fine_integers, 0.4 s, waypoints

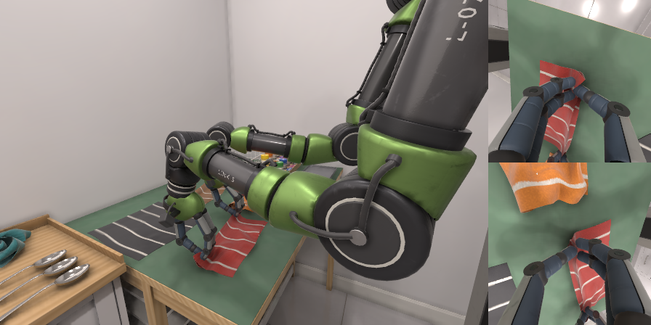R 515 -83 811, -37 -4 -93, -93 -2 37, 0, tips 0 2 143, 12 17 146, -12 18 146. L 474 110 811, -37 -4 -93, 91 16 -37, 0, tips 0 14 143, 12 0 144, -12 3 145. Base. Camera 182 462 1127, 45 -86 -25, -89 -45 -4
51482,-8343,81120,20259,-19706,-3455,0,0,212,14250,1151,1698,14601,-1152,1785,14605,47376,10999,81072,-18401,-21815,3999,0,0,1420,14319,1152,10,14397,-1152,264,14515,0,0,0

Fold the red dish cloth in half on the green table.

51492,-8358,81109,20275,-19722,-3434,3761,0,-2867,14559,1151,3021,14679,-1152,3038,14681,47384,11021,81062,-18396,-21820,3986,3796,0,3154,14556,1151,-2610,14654,-1151,-2912,14649,9,2,3
